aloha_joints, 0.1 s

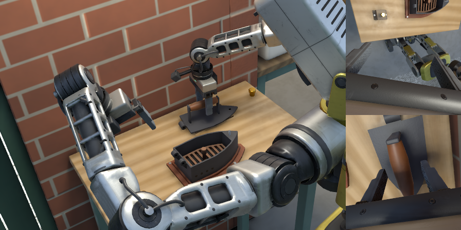R joints 96 7 -117 53 -69 74 -30, 567 -72 63, 0 0 -100, 95 -32 0, 62. L joints -17 105 45 96 133 -105 2, 342 356 339, 0 -42 -91, -42 -82 38, 110. Torso joints 408. Base. Camera -354 738 1015, 63 -46 -62, -65 -76 -9
[-0.295, 1.830, 0.780, 1.680, 2.322, -1.829, 0.028, 1.00, 1.684, 0.127, -2.038, 0.932, -1.199, 1.288, -0.518, 0.57, 0.408, 0.000, 0.000, 0.000]

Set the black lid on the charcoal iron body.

[-0.295, 1.830, 0.780, 1.681, 2.322, -1.829, 0.028, 1.00, 1.687, 0.135, -2.033, 0.945, -1.199, 1.279, -0.515, 0.20, 0.408, 0.000, 0.000, 0.000]
